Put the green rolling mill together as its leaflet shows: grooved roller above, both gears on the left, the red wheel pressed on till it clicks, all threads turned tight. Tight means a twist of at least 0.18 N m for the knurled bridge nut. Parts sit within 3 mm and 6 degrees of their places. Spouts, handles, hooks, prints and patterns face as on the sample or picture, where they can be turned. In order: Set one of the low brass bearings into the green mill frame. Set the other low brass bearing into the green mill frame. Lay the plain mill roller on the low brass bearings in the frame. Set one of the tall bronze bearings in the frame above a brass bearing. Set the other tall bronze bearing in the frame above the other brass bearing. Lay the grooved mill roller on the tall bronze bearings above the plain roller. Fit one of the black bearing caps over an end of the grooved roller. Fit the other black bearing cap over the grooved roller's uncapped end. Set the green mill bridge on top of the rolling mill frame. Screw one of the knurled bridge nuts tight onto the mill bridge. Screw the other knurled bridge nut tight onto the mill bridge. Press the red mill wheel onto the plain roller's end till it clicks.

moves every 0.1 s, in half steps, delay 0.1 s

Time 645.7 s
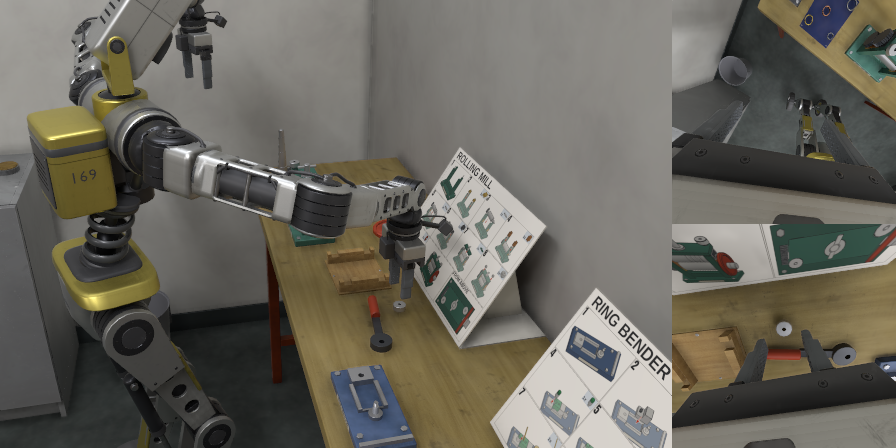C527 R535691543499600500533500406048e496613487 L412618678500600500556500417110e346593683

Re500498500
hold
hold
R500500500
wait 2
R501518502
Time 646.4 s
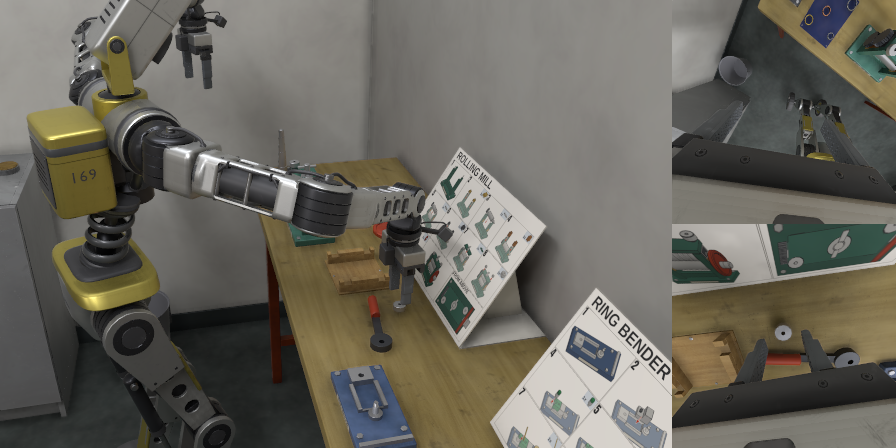C527 R535691543500600500533500406048e496613487 L412618678500600500556500417110e346593683

R501534502499502498500
R501538502
R501530502
R500518500
hold
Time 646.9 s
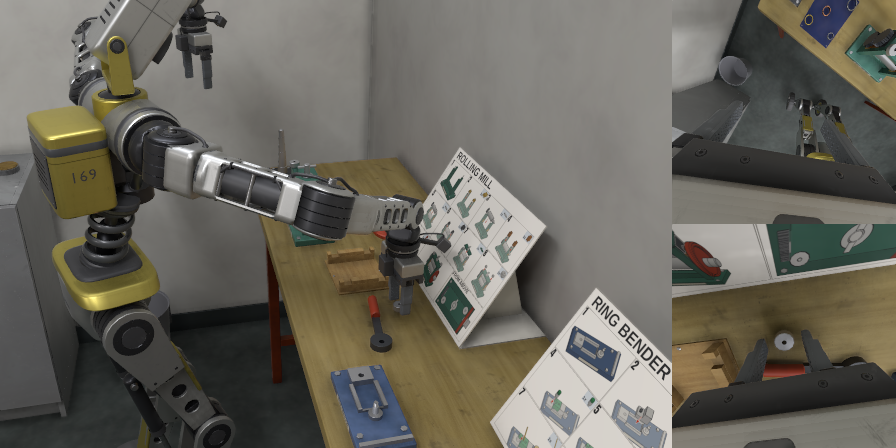C527 R535699544500600500533499405048e497616489 L412618678500600500556500417110e346593683

hold
R500500500500500500475
hold
hold
hold
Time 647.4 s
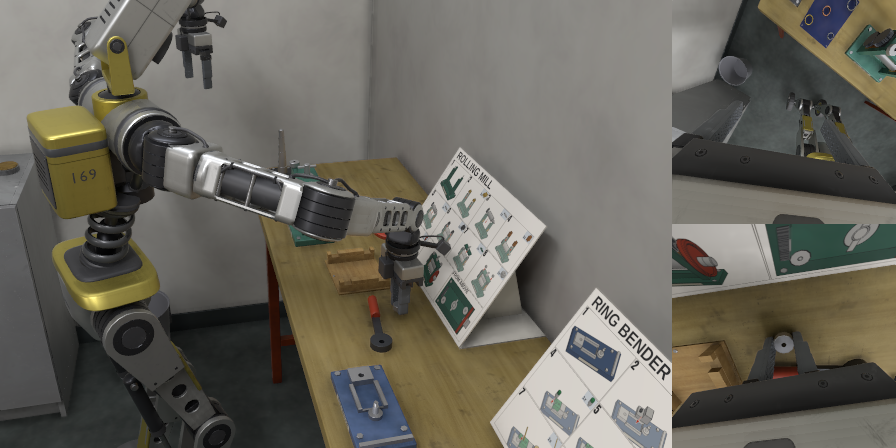C527 R535700544501600500533499405026e497616489 L412618678500600500556500417110e346593683

hold
R500500500500500500497
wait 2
R499480502
R496458507500498500500
R484440530500490500500
R470434553501480502500
R463438570500472500500
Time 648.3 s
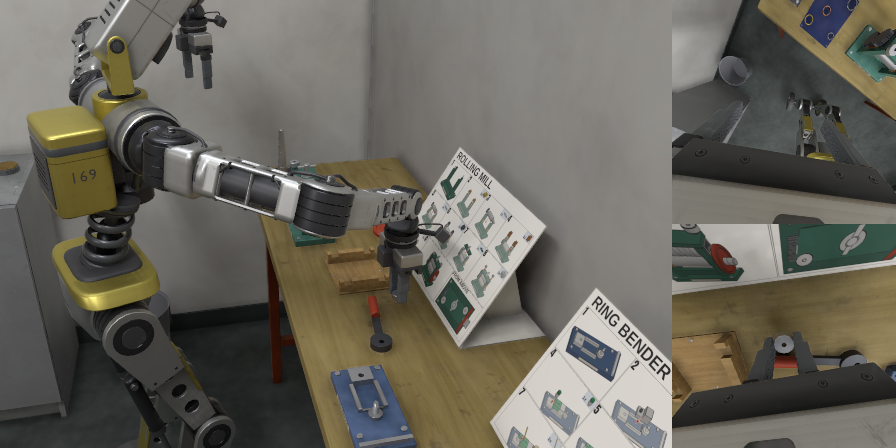C527 R533690548501600500538500407026e498612489 L412618678500600500556500417110e346593683

R458446575500470500500
R457452578501468502500e518484545
R457456578501466502500e519478551
R458462575500464500500
R459464573500464500500
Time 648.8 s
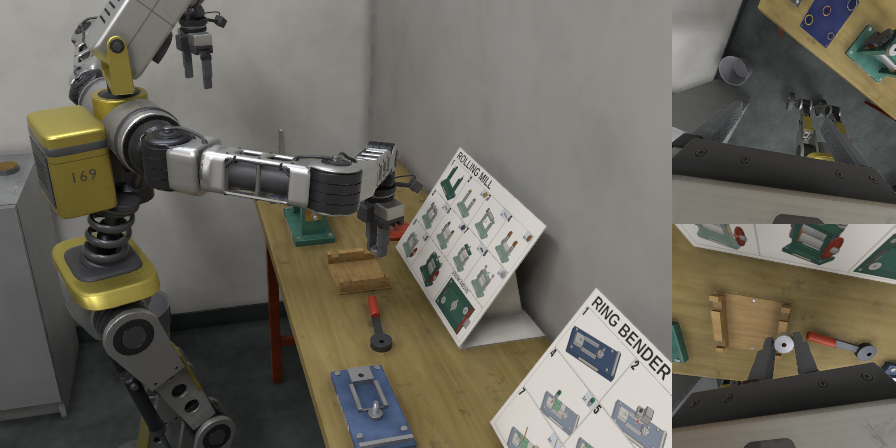C527 R521676569500600500564500423026e502608502 L412619678500600500556500417110e346594683

R461464572500464500500
R461466570500464500500
R461466570500466500500
R461464572500466500500
R460464575501466502500
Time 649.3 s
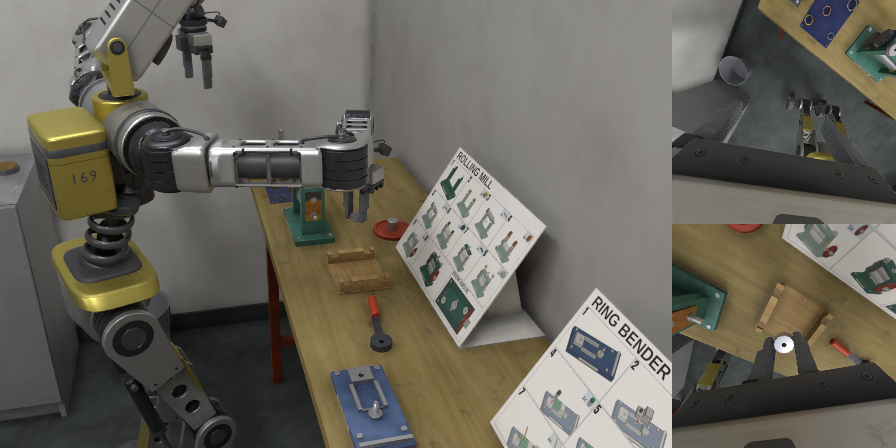C527 R510666589501600500586499449026e505604519 L412618678500600500556500417110e346594683

R457464578502464501500
R455462578502466499500
R455464580500468500500
R454468583500470500500
R455474578500474500500
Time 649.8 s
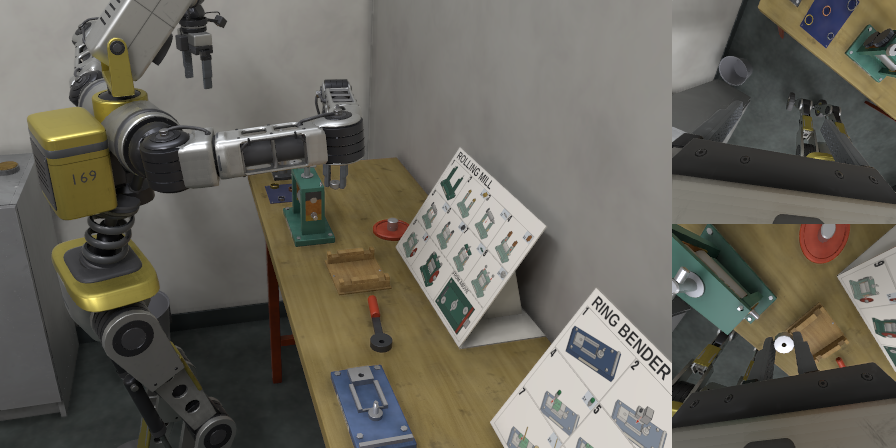C527 R498656611500600500598500479026e501601541 L412618678500600500556500417110e346594683

R467490558502484499500
R483506534502486499500
R494510514500454500500
R499504502500416500500
R500500500500400500500
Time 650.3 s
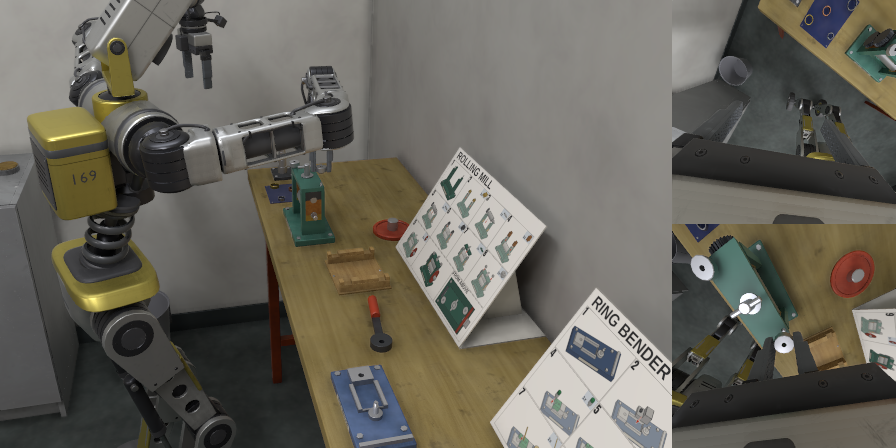C527 R492655622500600500599500513026e498601550 L412618678500600500556500417110e346594683

R500500500500396500500e500496500
R500500500500396500500
R500500500500396500500
R499500498500396500500
R500498500500396500500
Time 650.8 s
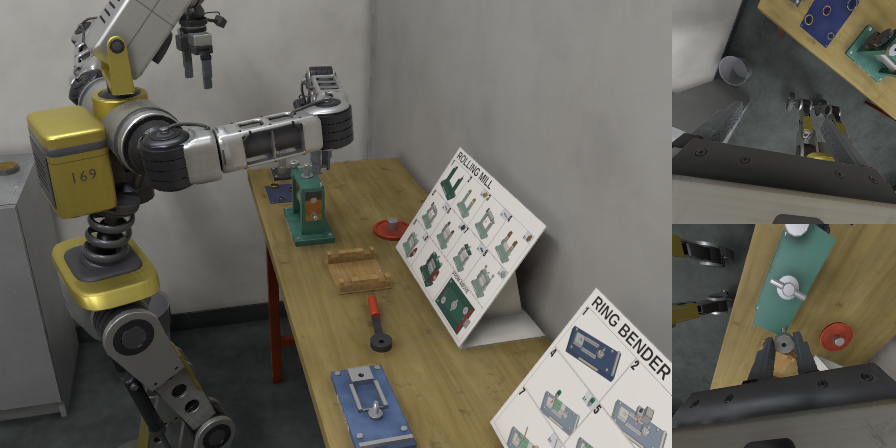C527 R492655622500600500544500590026e498601550 L412618678500600500556500417110e346593683

R500500500500396500500
R500500500500396500500
R500500500500396500500
R500500500500396500500
R500500500500396500500
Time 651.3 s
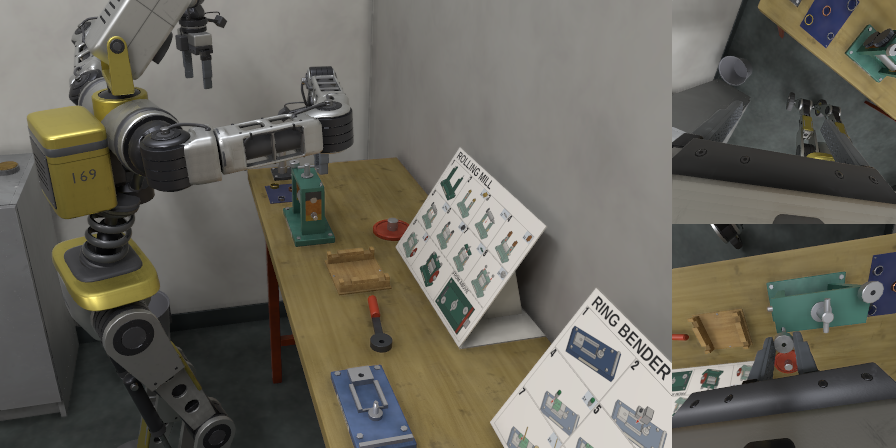C527 R492655622500600500449500586026e499603550 L412618678500600500556500417110e346593683

R500500500500396500500
R500498500500396500500
R500498500500402500500
R500500500499438498500
hold
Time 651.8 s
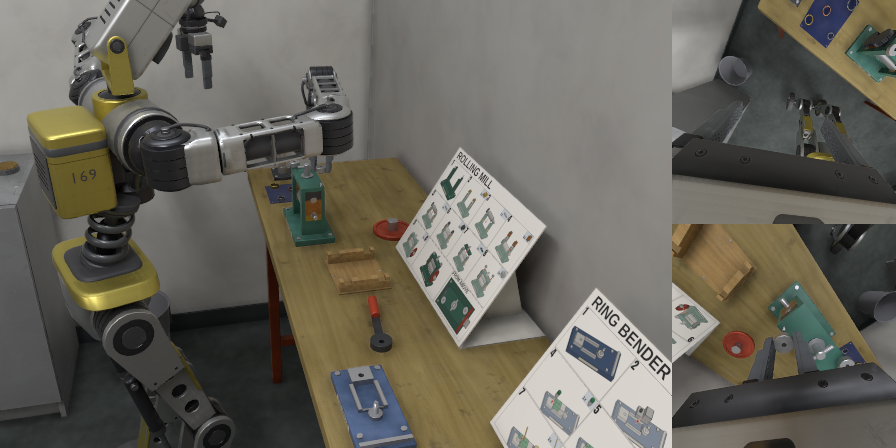C527 R492655622500600500401500511026e499603550 L412618678500600500556500417110e346593683

hold
hold
hold
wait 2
R500512500501498502500
R500524500502498501500
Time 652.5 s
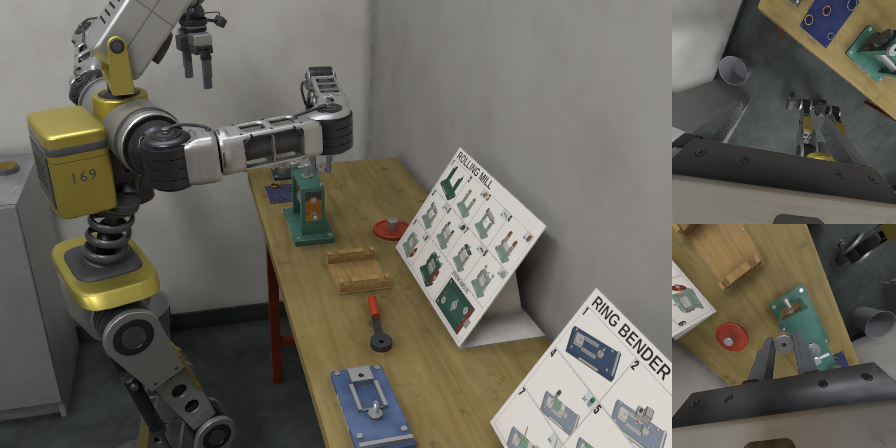C527 R492656622500600500400500506026e499604550 L412618678500600500556500417110e346593683

R499528498
R499524498
R500518500
R500514500
hold
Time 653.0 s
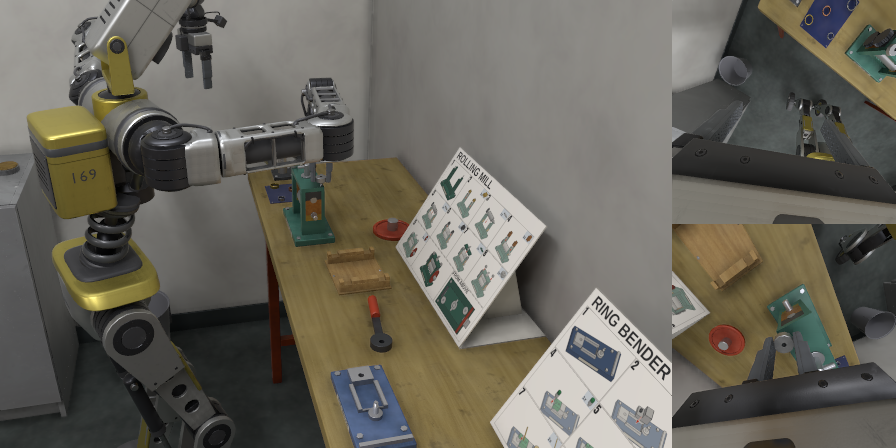C527 R492662622500600501400500506026e499607549 L412618678500600500556500417110e346593683

hold
R500504500500546500500
R500504500498592501500
R500504500499608502500
R500504500501610502500
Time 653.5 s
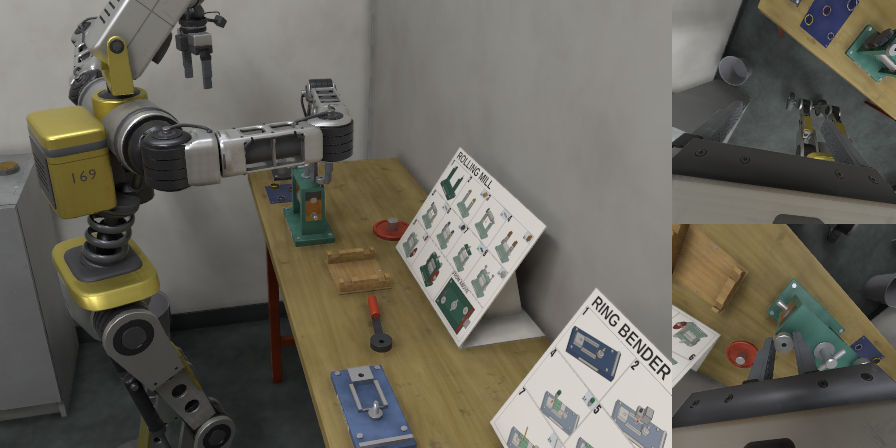C527 R492662622500600501418500557026e499607550 L411618678500600500556500417110e346593683

R500504500501612502500e501496496
R500504500501612502500
R500504500501612502500
R500504500501612502500
R500504500501612502500
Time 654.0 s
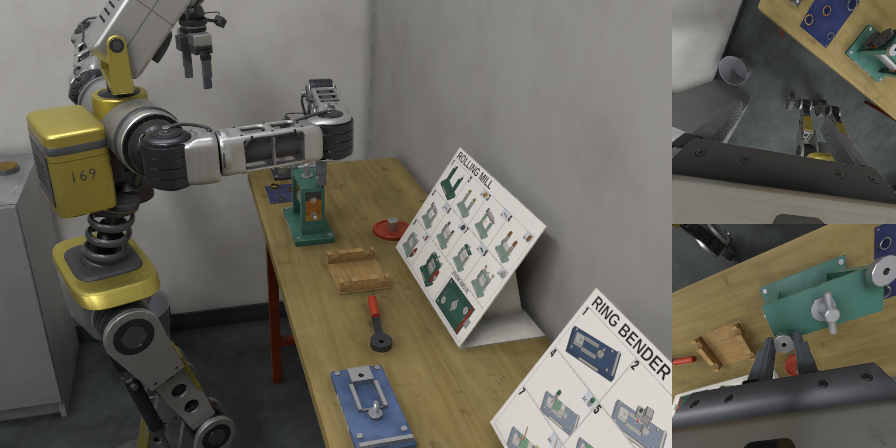C527 R492662622500600501508499600026e499606550 L411618678500600500556500417110e346593683

R500502500501612502500
R500502500501612502500
R500502500501612502500
R500504500501610502500
R500504500500610500500
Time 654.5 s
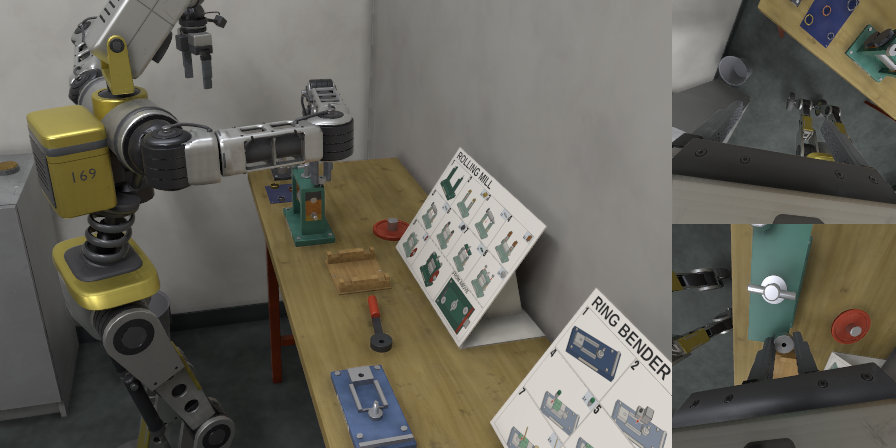C527 R492662622500600501591500543026e499607549 L411618678500600500556500417110e346593683

R500502500498610501500e500494500 Le500502500
R499502498499610502500
R500502500501610502500
R500502500501610502500
R500502500501610502500
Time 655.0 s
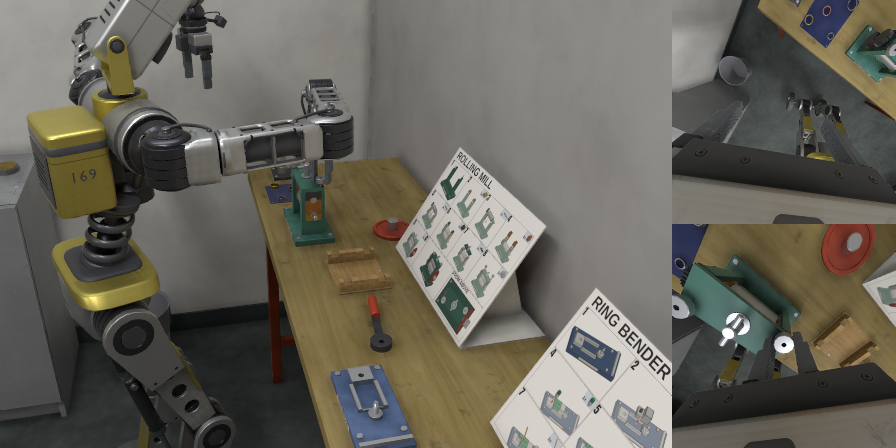C527 R492662622500600501582500443026e499606549 L412618678500600500556500417110e346593683

R500502500499610502500
R500502500499610502500
R500502500501610502500
R500502500500610500500
R500502500500610500500
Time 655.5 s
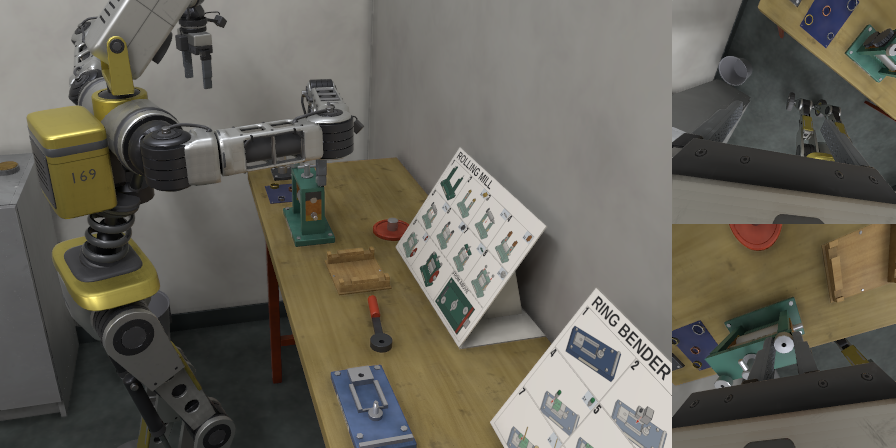C527 R492662622500600501492501400026e499606550 L412618678500600500556500417110e346593683

R500502500501610502500
R500502500501610502500e500494500
R500502500501610502500
R500504500500602500510
R500502500500564500508
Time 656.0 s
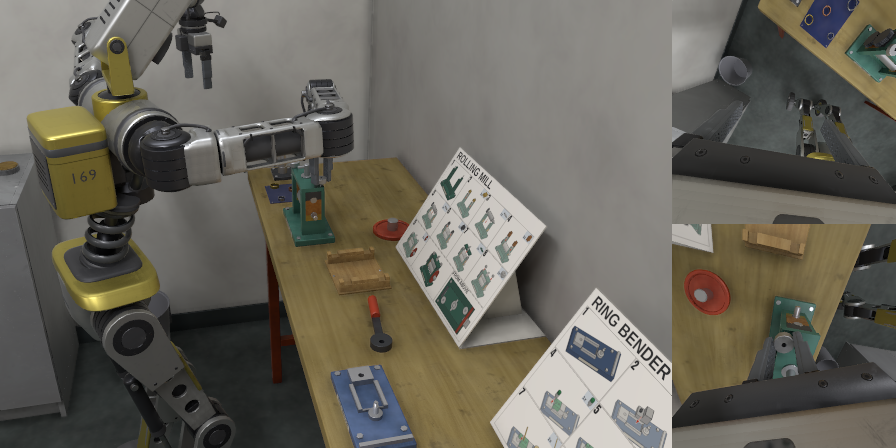C527 R492663622500600501411501455035e499604550 L412618678500600500556500417110e346593683

R500502500501522502500
R500500500501504502500
R500500500500492500500
R500500500500454500500
R500500500500412500500
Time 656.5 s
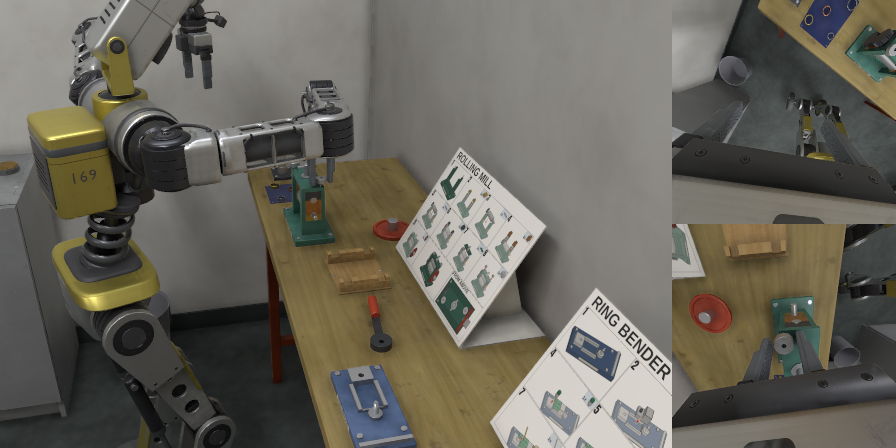C527 R492663622500600501413500451034e499605549 L412618678500600500556500417110e346593683

R500500500499394498500
R500500500499390498500
R500500500500390500500
R500500500500390500500
R500500500502390499500
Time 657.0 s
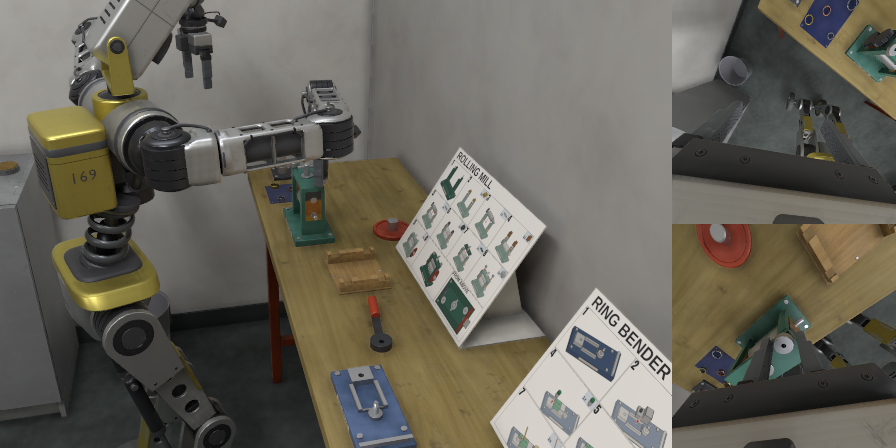C527 R492663622500600500497500400034e499606550 L412618678500600500556500417110e346593683

R498500501502390499500
R500500500499390498500
R500500500499390498500
R500500500500390500500
R500500500500390500500
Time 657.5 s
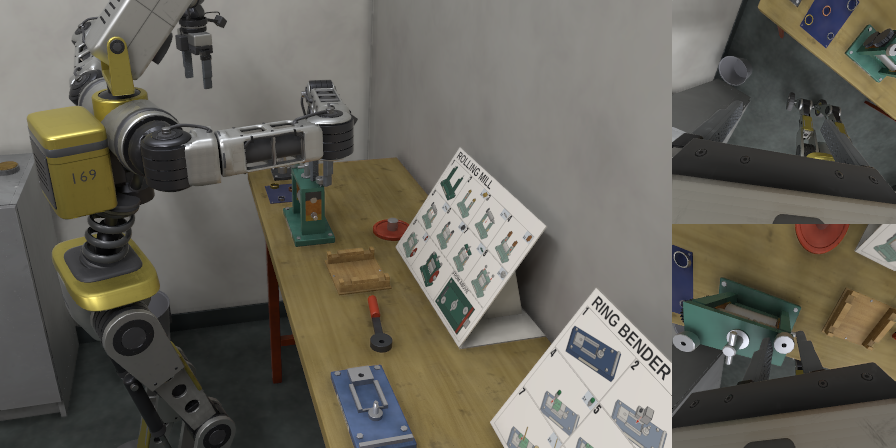C527 R492663622500600500585500448034e499606550 L412618678500600500556500417110e346593683

R502500499500390500500
R500500500502390499500
R500500500502390499500
R500500500500390500500
R500500500499390498500
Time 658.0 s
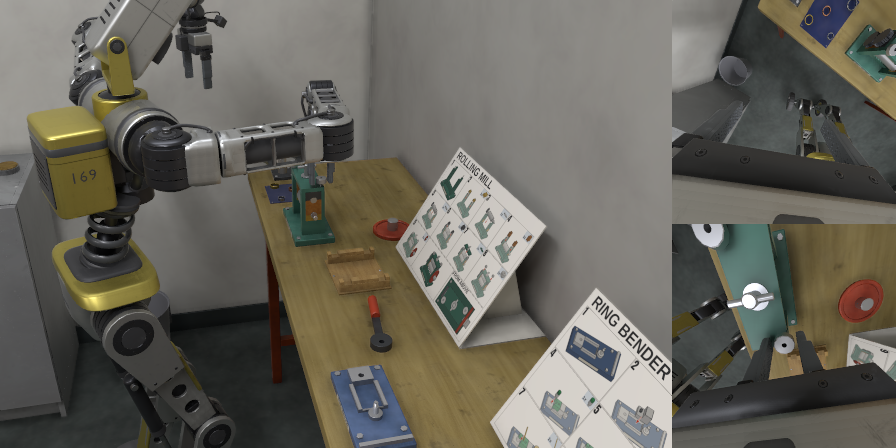C527 R492663622500600501588500547034e499607549 L412618678500600500556500417110e346593683

R500500500501390498500
R500500500500390500500
R500500500500390500500
R500500500500390500500
R500500500500390500500
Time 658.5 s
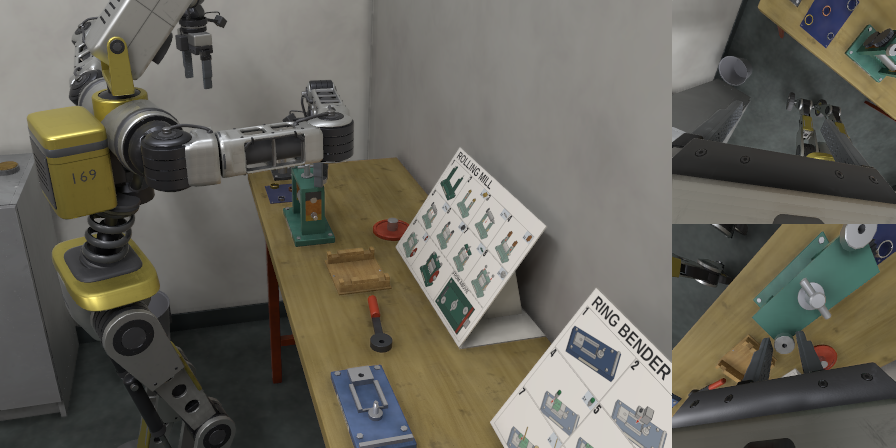C527 R492663622500600501503499600034e499607549 L412618678500600500556500417110e346593683

R500500500500390500500
R500500500499390498500
R500500500499390498500
R500500500500388500500
R500500500500390500500e500496500
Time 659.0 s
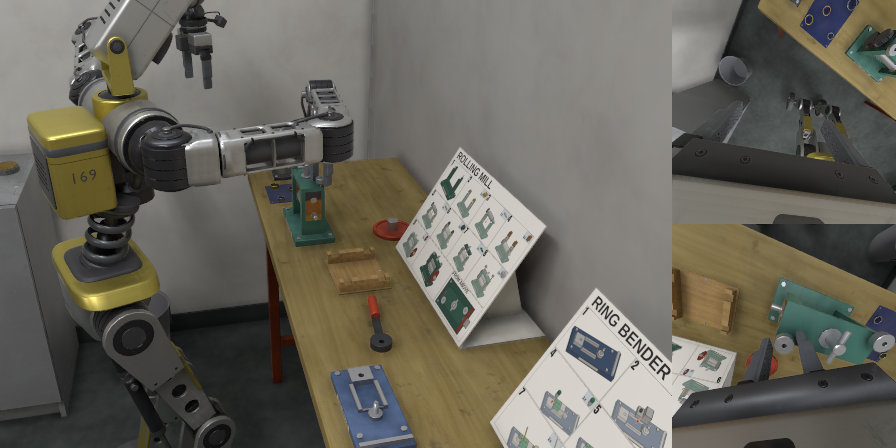C527 R492663622500600501415500552034e499608550 L412618678500600500556500417110e346593683

R500500500500398500500
R500500500502436499500
R500502500500478500500
R500500500
R500500500500500500500
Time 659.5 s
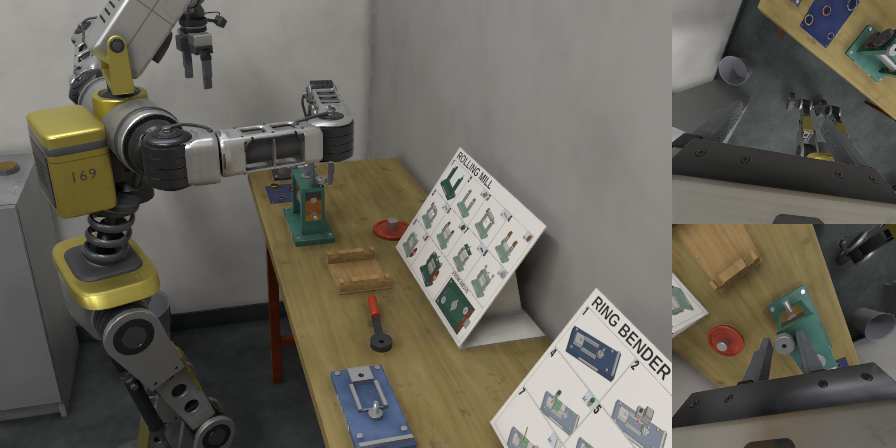C527 R492663622500600500400500505034e499607550 L412618678500600500556500417110e346593683

hold
R500500500500500500487
R500500500500504500500
R500500500500512500500
R500500500500548500500
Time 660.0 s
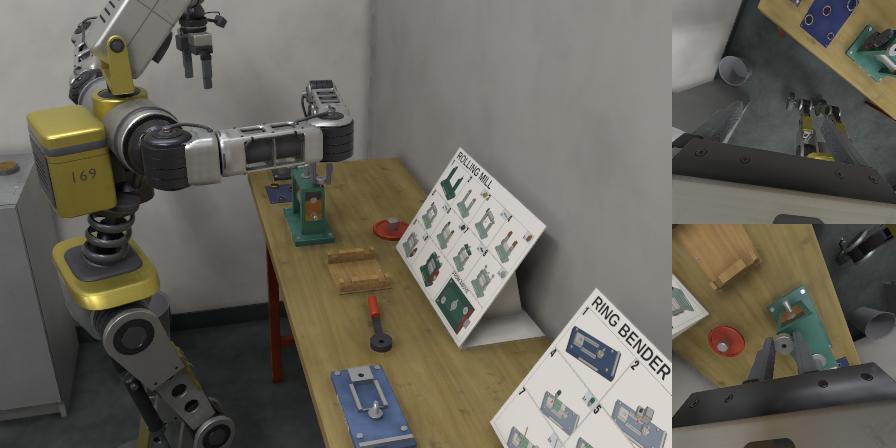C527 R492663622500600501400500509026e499607549 L412618678500600500556500417110e346593683

R500500500500588500493
R500500500500606500504
R500500500501610502500
R500500500501610502500
R500500500501610502500
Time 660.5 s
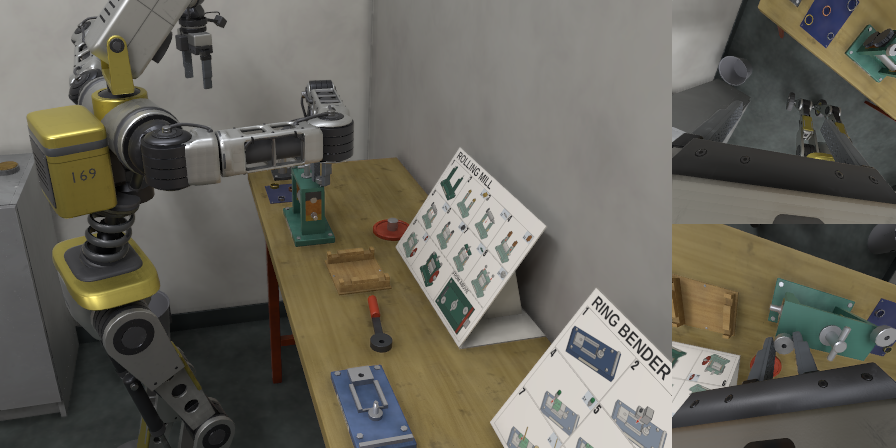C527 R492663622500600501449499586026e499607549 L412618678500600500556500417110e346593683

R500500500501610502500
R500500500501610502500e500492500 Le500502500
R500500500501610502500
R502500499500610500500
R502500499500610500500
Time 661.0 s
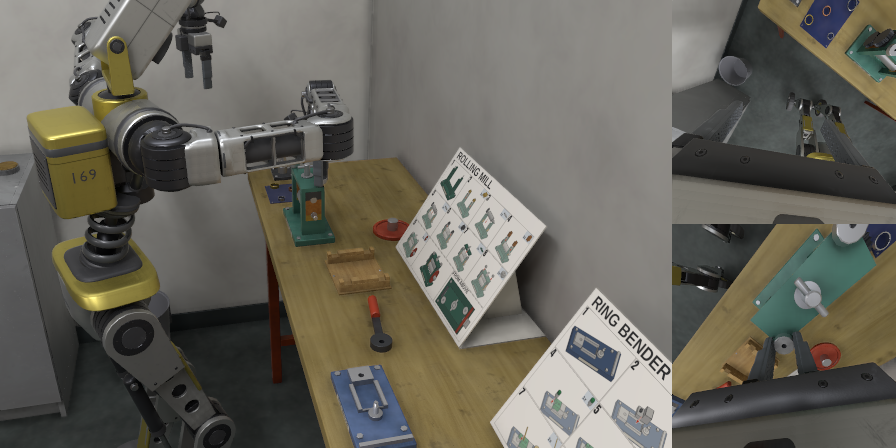C527 R492663622500600501549499587026e499606550 L412618678500600500556500417110e346593683

R501500498501610502500
R499500498501610502500
R499500498498610501500
R499500498498610501500
R499500498499610502500
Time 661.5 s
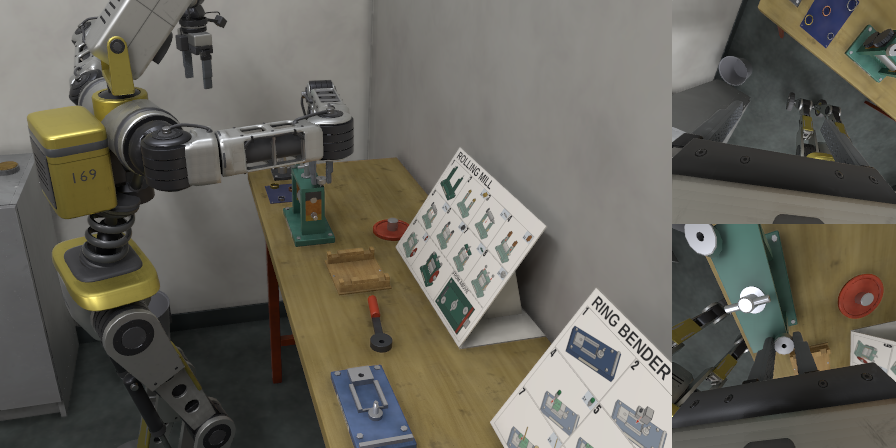C527 R492663622500600501600500501026e499606550 L412618678500600500556500417110e346593683

R499500498499610502500
R499500498501610502500
R499500498501610502500
R499500498499610502500
R499500498499608502500
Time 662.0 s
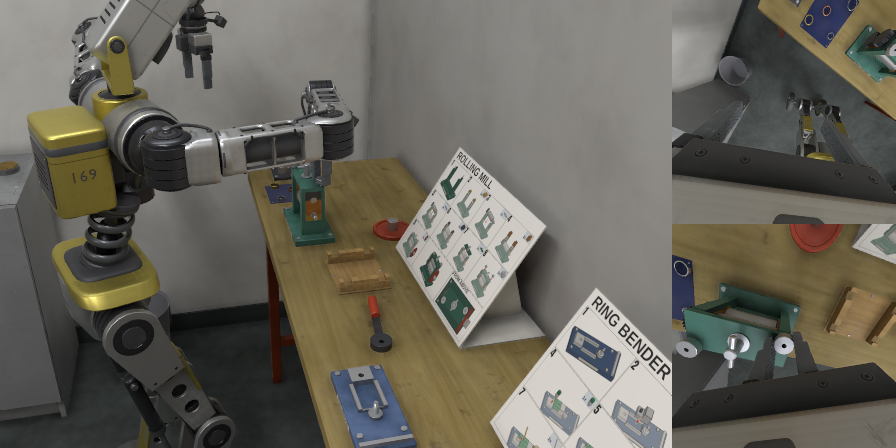C527 R492663622500600501551500414026e499606550 L412618678500600500556500417110e346593683

R498500499501608502500
R498500499501610502500
R498500499501610502500
R498500499501610502500e500490500
R498500501501610502500
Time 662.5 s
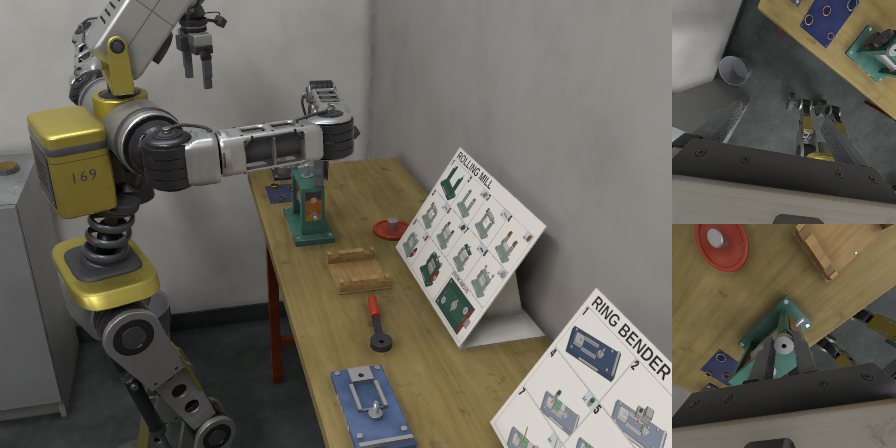C527 R492663622500600501452501412026e499605549 L412618678500600500556500417110e346593683

R498500501501610502500
R498500501501602502510
R498500501501564502509
R500500500
hold
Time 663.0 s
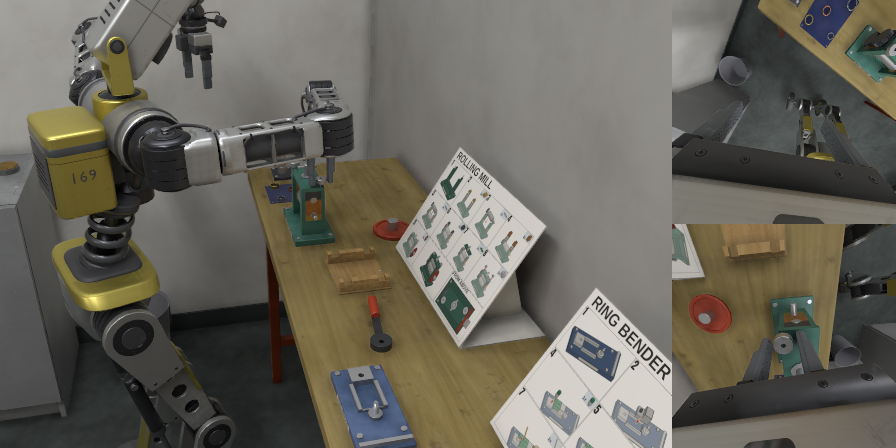C527 R492663622500600501407500464035e499605549 L412618678500600500556500417110e346593683

R500500500500492500500
R500500500500454500500
R500500500499412498500
R500500500499394498500
R500500500500390500500
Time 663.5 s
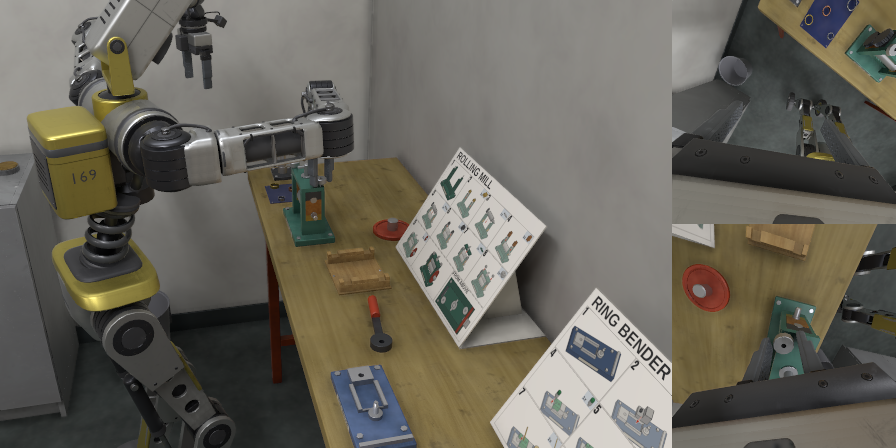C527 R492663622500600501439501421035e499605550 L412618678500600500556500417110e346593683

R500500500500390500500
R500500500500390500500
R500500500502390499500
R500500500502390499500
R500500500499390498500
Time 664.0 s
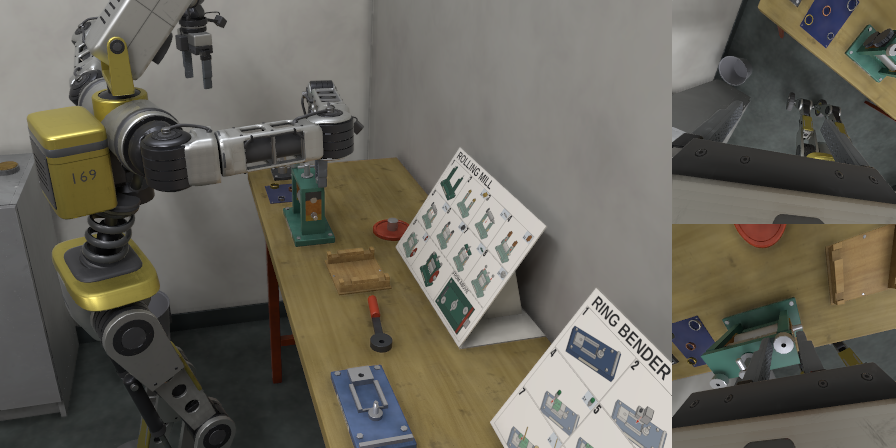C527 R492663622499600501538501408035e499606549 L412618678500600500556500417110e346593683

R500500500499390498500
R500500500500390500500
R500500500502390499500
R500500500502390499500
R500500500500390500500
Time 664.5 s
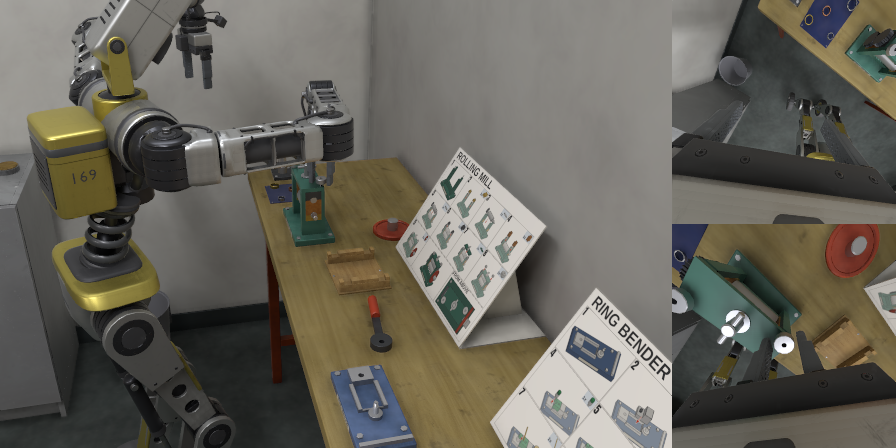C527 R492663622500600501599500487035e499607549 L412618678500600500556500417110e346593683

R502500499499390498500
R500500500501390498500
R500500500500390500500
R500500500500390500500
R500500500500390500500
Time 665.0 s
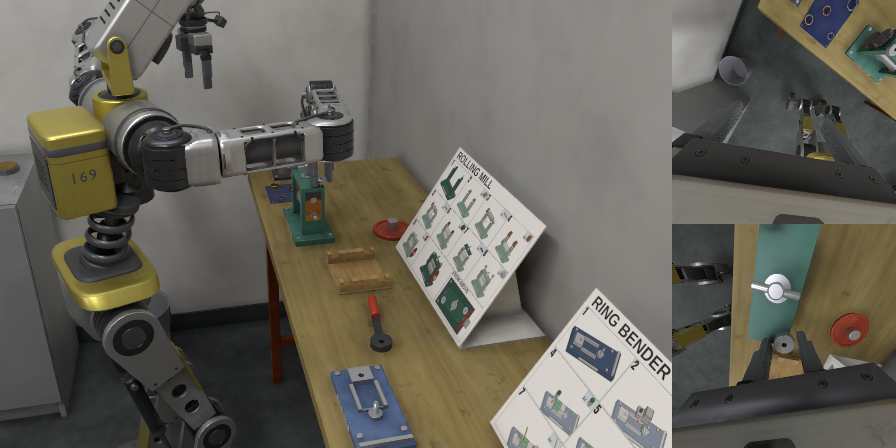C527 R492663622500600501561500579035e499607549 L412618678500600500556500417110e346593683

R500500500500390500500
R500500500500390500500
R500500500502390499500
R500500500501390498500
R500500500499390498500
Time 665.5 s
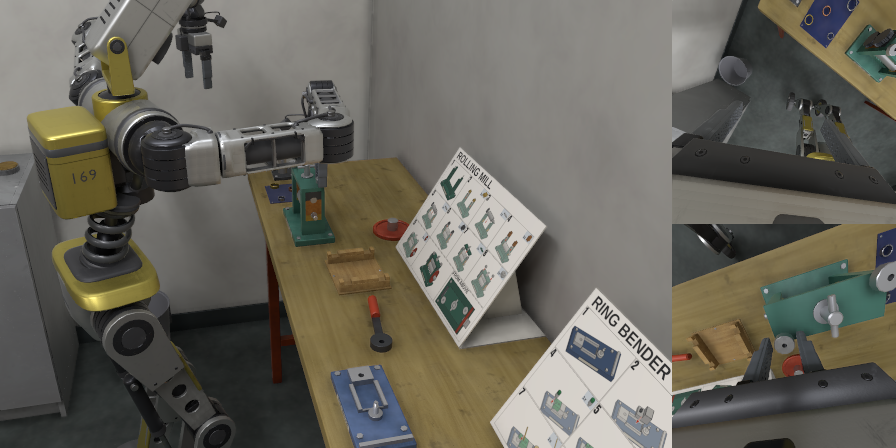C527 R492663622500600501462499593035e499607549 L412618678500600500556500417110e346593683

R500500500500388500500
R500500500500390500500
R500500500499390498500
R500500500499398498500
R500500500500436500500
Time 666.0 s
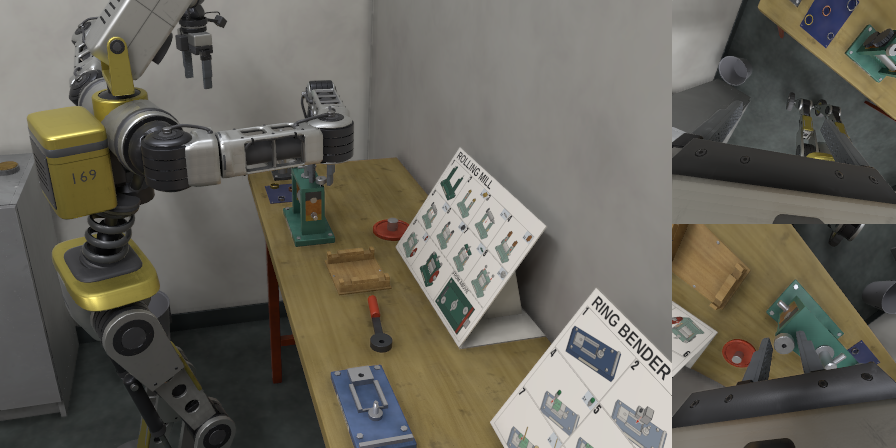C527 R492663622500600501401500515035e499608549 L412618678500600500556500417110e346593683

hold
hold
R500500500500500500500
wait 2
R500500500500502500486
R500500500500512500500
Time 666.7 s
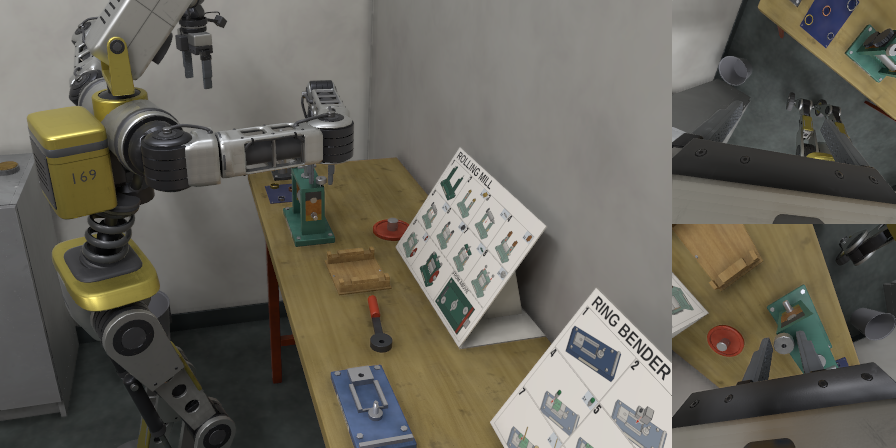C527 R492663622500600501400500506029e499608549 L412618678500600500556500417110e346593683

R500500500500550500500e499492498
R500500500500590500500
R500500500500606500500
R500500500500608500493
R500500500501610502504
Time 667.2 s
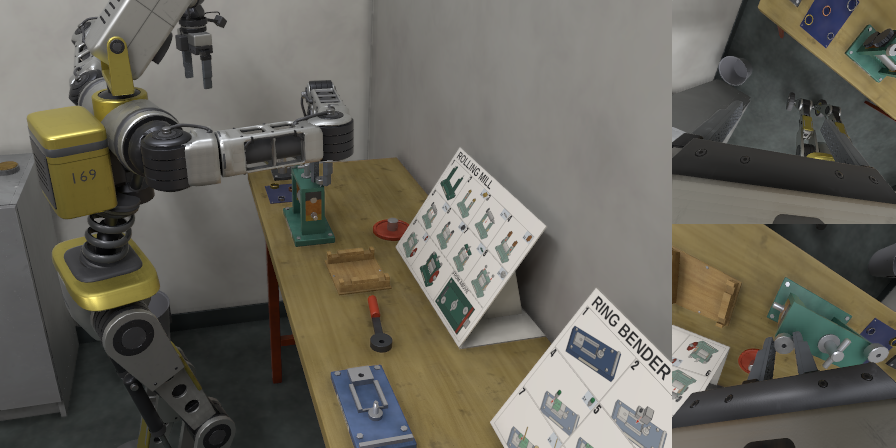C527 R492663622500600501433500574026e499607549 L412618678500600500556500417110e346593683

R500500500501610502500
R500500500501610502500
R500500500501610502500
R500500500501610502500
R500500500500610500500
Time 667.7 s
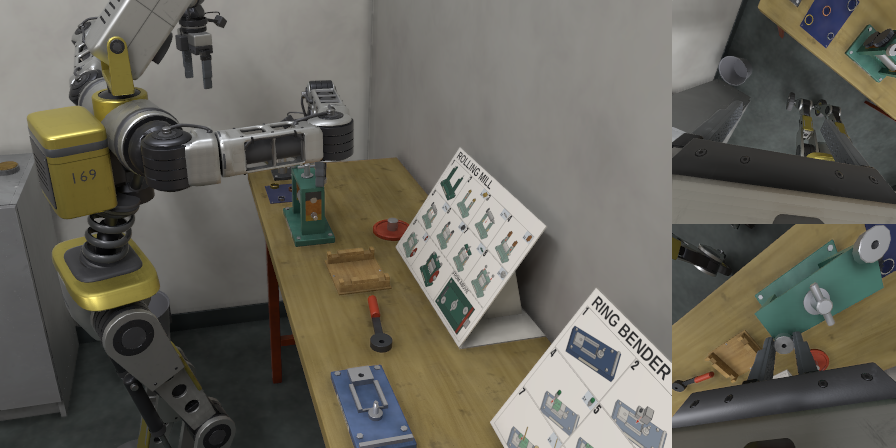C527 R492663622500600501530499595026e499607549 L412618678500600500556500417110e346593683

R500500500500610500500
R499500498500610500500
R499500498501610502500
R499500498499610502500
R499500498499610502500e499490498
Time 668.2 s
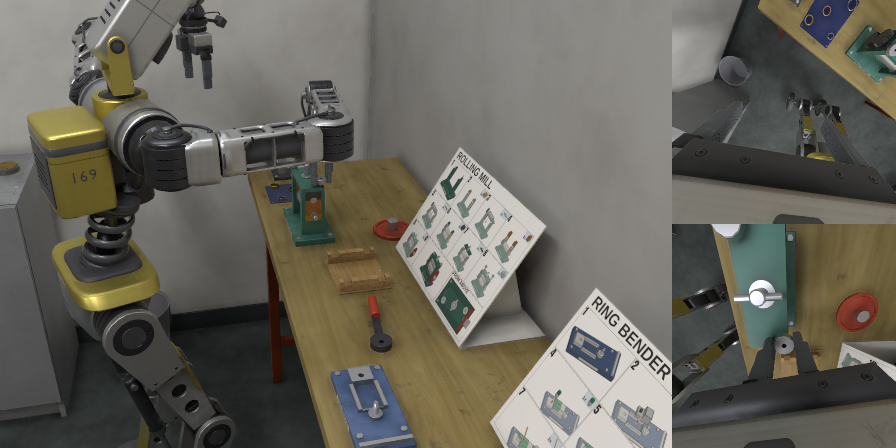C527 R492663622500600501598500522026e499607549 L412618678500600500556500417110e346593683

R499500498499610502500
R499500498499610502500
R499500498499610502500
R499500498500610500500
R499500498500608500500
